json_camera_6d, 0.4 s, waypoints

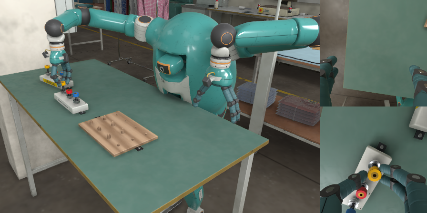R -435 -109 1242, -1 90 43, 35 -40 85, 21, tips 0 -19 145, 12 19 146, -12 18 146. L 175 11 893, -2 90 43, -74 -30 60, 126, tips 0 75 145, 12 -74 147, -12 -74 147. Camera 531, 2 -90 -43
{"right": {"position": [-0.435, -0.109, 1.242], "rotation": [-0.938, -0.160, 0.309, 0.348, -0.397, 0.850], "gripper": 0.021, "thumb": [0.000, -0.019, 0.145], "index": [0.012, 0.019, 0.146], "middle": [-0.012, 0.018, 0.146]}, "left": {"position": [0.175, 0.011, 0.893], "rotation": [-0.670, 0.309, -0.675, -0.742, -0.302, 0.599], "gripper": 0.126, "thumb": [0.000, 0.075, 0.145], "index": [0.012, -0.074, 0.147], "middle": [-0.012, -0.074, 0.147]}}

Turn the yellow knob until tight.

{"right": {"position": [-0.437, -0.110, 1.243], "rotation": [-0.393, -0.397, 0.829, 0.919, -0.153, 0.363], "gripper": 0.004, "thumb": [0.000, -0.014, 0.144], "index": [0.012, 0.014, 0.145], "middle": [-0.012, 0.015, 0.145]}, "left": {"position": [0.175, 0.011, 0.893], "rotation": [-0.670, 0.309, -0.675, -0.742, -0.301, 0.599], "gripper": 0.126, "thumb": [0.000, 0.075, 0.145], "index": [0.012, -0.074, 0.147], "middle": [-0.012, -0.074, 0.147]}}
